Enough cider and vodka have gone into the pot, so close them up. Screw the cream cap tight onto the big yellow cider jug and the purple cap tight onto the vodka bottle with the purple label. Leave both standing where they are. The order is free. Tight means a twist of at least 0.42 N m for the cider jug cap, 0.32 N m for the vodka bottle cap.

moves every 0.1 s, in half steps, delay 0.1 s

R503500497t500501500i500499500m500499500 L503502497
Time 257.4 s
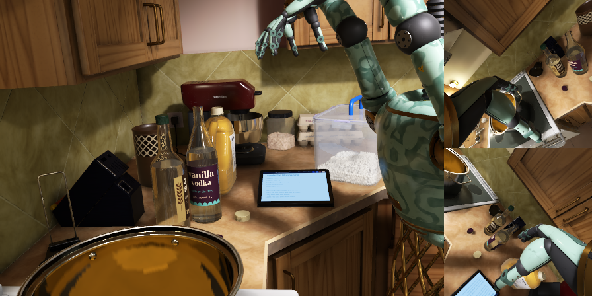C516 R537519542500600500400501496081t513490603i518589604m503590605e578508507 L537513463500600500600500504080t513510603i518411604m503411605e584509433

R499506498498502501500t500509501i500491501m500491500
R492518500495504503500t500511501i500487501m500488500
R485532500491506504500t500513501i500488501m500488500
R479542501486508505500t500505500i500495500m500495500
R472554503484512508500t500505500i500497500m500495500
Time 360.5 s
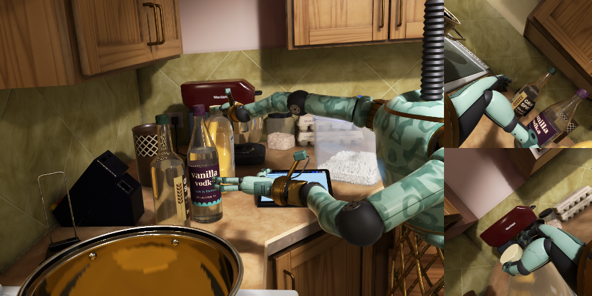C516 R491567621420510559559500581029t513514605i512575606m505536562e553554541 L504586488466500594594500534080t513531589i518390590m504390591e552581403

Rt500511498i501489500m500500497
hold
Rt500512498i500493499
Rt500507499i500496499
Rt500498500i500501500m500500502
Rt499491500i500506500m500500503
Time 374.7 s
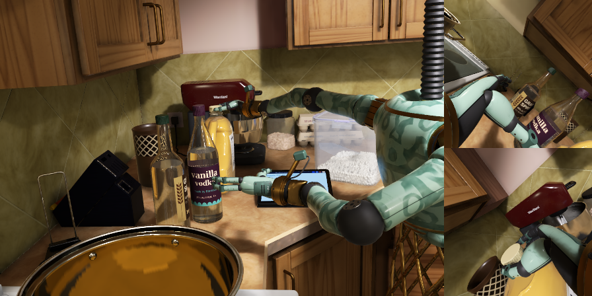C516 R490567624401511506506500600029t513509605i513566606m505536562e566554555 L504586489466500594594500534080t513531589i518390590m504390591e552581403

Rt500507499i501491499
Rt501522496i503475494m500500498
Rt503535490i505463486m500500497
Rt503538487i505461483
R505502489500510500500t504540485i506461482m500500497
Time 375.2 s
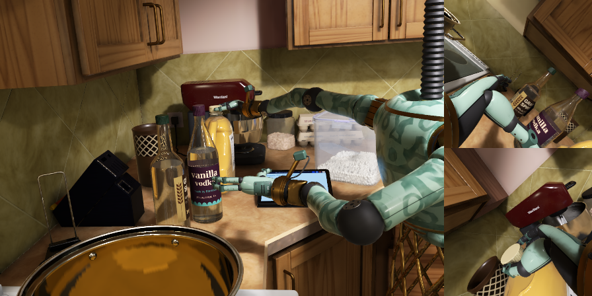C516 R490567624401511506506500600025t513512605i513563605m505536560e566554555 L504586489466500594594500534080t513531589i518390590m504390591e552581403

R503508488500520500500m500500497
R502514490500524500500t504541485
R500518494500526498500t503540485m500500497
R500518494499524498500
R501514496499520498500
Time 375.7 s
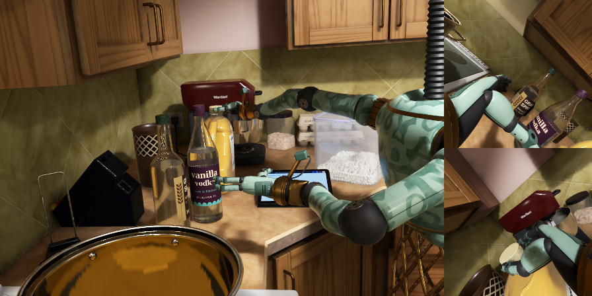C516 R491568623404509525525499597025t516512605i514563605m505536556e560553549 L505586488466500594594500534080t513531589i518390590m504390591e552581403

R502514499499518498500t500539485m500500498
R500512498498516500500
R500510498498516500500
R500512498496516499500
R500512498m500501499
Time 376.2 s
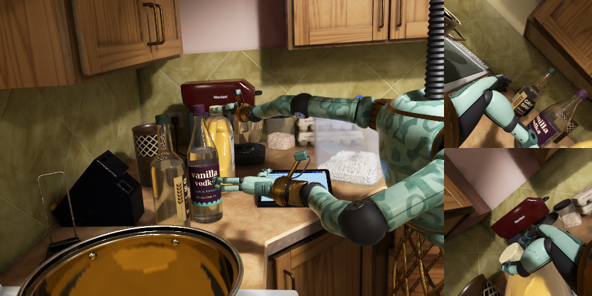C516 R490568623409509541541499591025t516512605i514563605m505536554e554557542 L505586488466500594594500534080t513531589i518390590m504390591e552581403

hold
hold
R505500495t499521496i502479495e486496482
R510490492t500501500i500500501m500499501e482482473
R510490492t500498500i500501500
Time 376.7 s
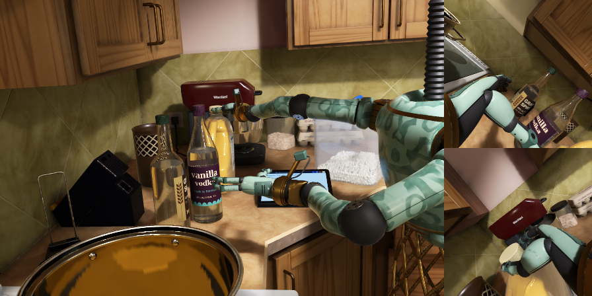C516 R490568623410510542542500591027t515511605i514564606m505537553e552555539 L504586489465500594594500535080t513531589i518390590m504390591e552581403

R515490491t501498500i500502500
R520490495502494500500t501497499i500503499
R520494495500486500500t501493499i500507499m500500502e515480516
R518498494500482500500t499491500i499510500m500500505e521482524
R514500495500476500500t498495500i499506500m500500505e532486535 L505500497
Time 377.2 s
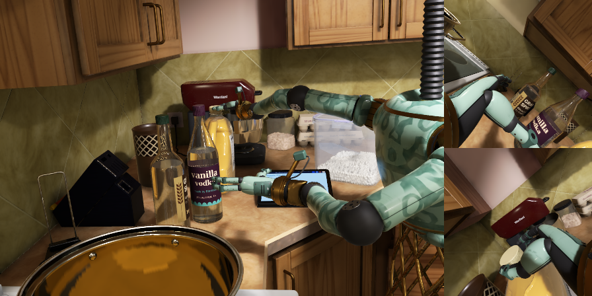C516 R492567622407510534534500594037t515504604i514572605m505536556e554548542 L505586488466500594594500534080t513531589i518390590m504390591e552581403

R507500498500470500500t498500500m500500505
R500502498500468500500m500500504
R496500499500468500500t499502500m500500503
R500496500500474498500
R506496500502486499500
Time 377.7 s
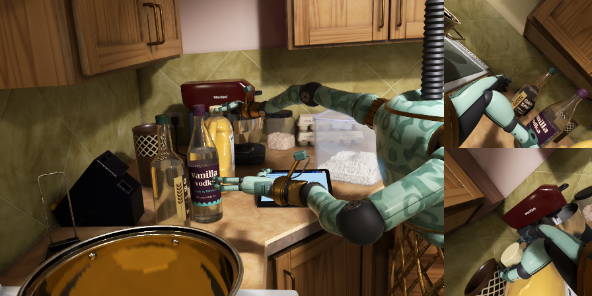C516 R491567623401510508508501600039t513504604i513574605m505536562e566552554 L505586488466500594594500534080t513531589i518390590m504390591e552581403

R508498492
R507498487m500500501
hold
hold
hold
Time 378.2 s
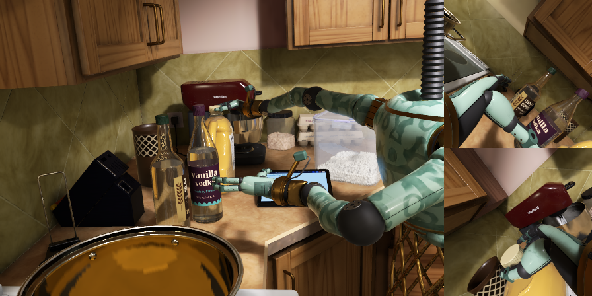C516 R491567624401510506506500600038t513504604i513574605m505536562e566553555 L504586488466500594594500534080t513531589i518390590m504390591e552581402

hold
Rt500505500i500494500
hold
Rt500505500
Rt500504500i500495500
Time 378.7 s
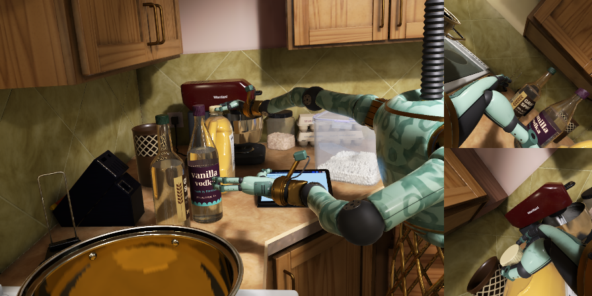C516 R491567624401510506506500600031t513508604i513569605m505536563e566553555 L505586488466500594594500534080t513531589i518390590m504390591e552581403

Rt500504500i500495500
Rt500504500i500495500
Rt500499500i500495500
Rt500504500m500500499
Rt501510499i501491499m500500498
Rt501515499i501488498m500500497
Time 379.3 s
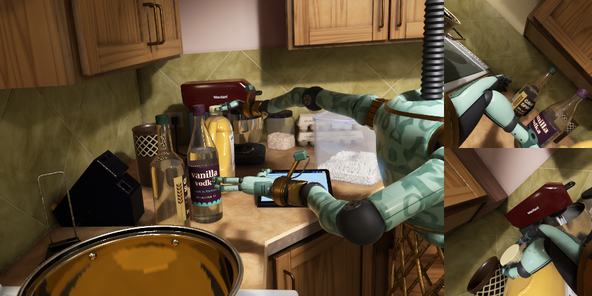C516 R491567624401510506506500600028t513510604i513564605m505536562e566553555 L505586488466500594594500534080t513531589i518390590m504390591e552581403

R505496487500506500500m500500497
R504498484500516500500t501516498i501486497m500500497
R504500484500526500500m500500497
R506500485500532498500
R505498487500534498500m500500497
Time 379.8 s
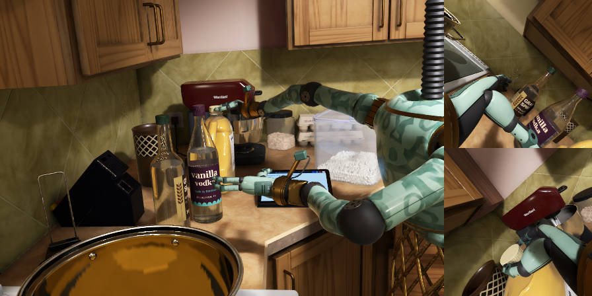C516 R491567623403510520520500598026t513512605i513564605m505536558e560548548 L505586488466500594594500534080t513531589i518390590m504390591e552581402

R507498489500530500500
R509496490501522502500
R510496492501520502500m500500498e475534475
R507494489501518502500
R505494487501518502500
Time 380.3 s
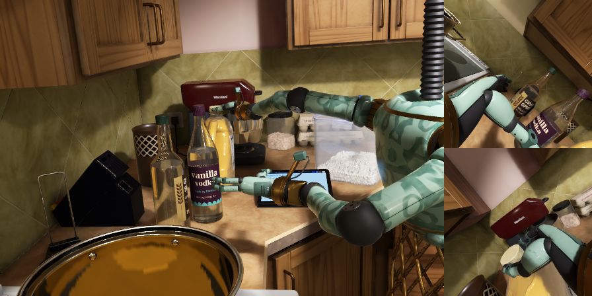C516 R491567623410510543543499590026t512512604i512564605m505536554e551554538 L504586488465500594594500535080t513531589i518390590m504390591e552581403

R503498486502520500500
R507500487498522500500m500501499
R509498490498514500500
R508498492
hold
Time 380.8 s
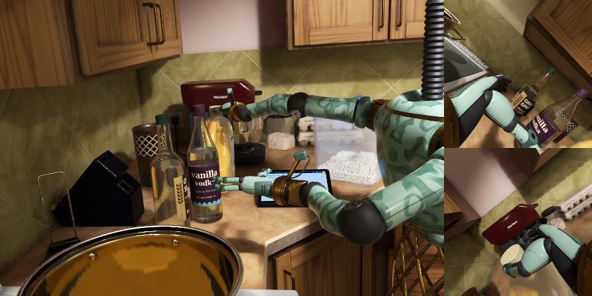C516 R491567622417510555556500583026t512512604i512564605m505537553e552555540 L505586488466500594594500534080t513531589i518390590m504390591e552581403

hold
Rt501510499i501490499
Rt500503500i500497500
Rt500499500i500501500
Rt500498500i500502500
Rt500496500i500503500
Rt500495500i500504500
Rt501494500i501508500m500499504
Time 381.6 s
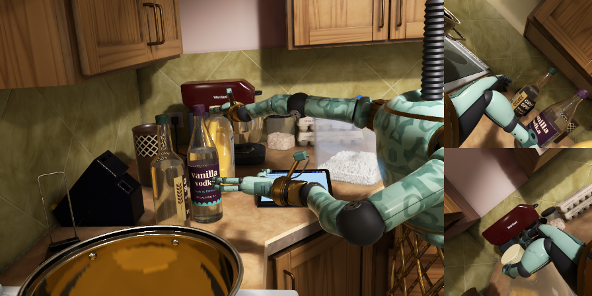C516 R490567622417510556556500583031t512509605i512568605m505537553e552555540 L504586488465500594594500535080t513531589i518390590m504390591e552581403

Ri501506500m500499506
R512498493m500499506
Rm500500505
Rm500500504
hold
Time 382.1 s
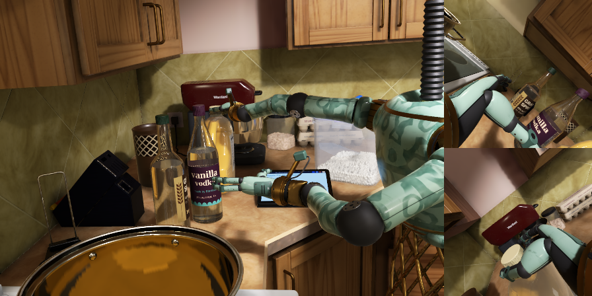C516 R490567622418510556556500583038t513504604i513574605m505536560e552555540 L505586488466500594594500534080t513531589i518390590m504390591e552581403

hold
Re506502510
hold
R510498492e507504512
hold
